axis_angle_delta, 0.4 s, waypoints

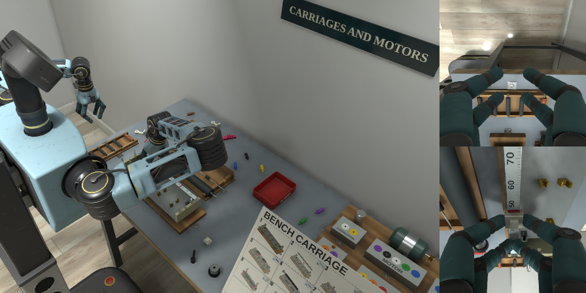R 391 29 89, -1 30 -95, -100 1 1, 15, tips 18 -14 130, 19 17 130, -19 5 130, -19 -5 130. L 364 391 109, 0 0 -100, 100 0 0, 23, tips 19 20 131, 19 -19 131, -19 -20 131, -19 19 131. Base. Camera -157 -822 1039, 54 52 -66, 70 -71 3

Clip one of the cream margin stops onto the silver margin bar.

right position: 0.1 0.0 -0.7; rotation: -0.93 -0.20 0.30 0.3; gripper: 0.0; thumb: 0.0 3.5 -2.5; index: 0.0 -5.0 -4.7; middle: 0.0 -4.4 -5.0; ring: 0.0 4.4 -5.0
left position: 0.0 0.0 0.0; rotation: -0.05 -1.00 0.02 0.8; gripper: 2.3; thumb: 0.0 0.0 0.0; index: 0.0 0.0 0.0; middle: 0.0 0.0 0.0; ring: 0.0 0.0 -0.1
base: -0.1 0.1 0.0
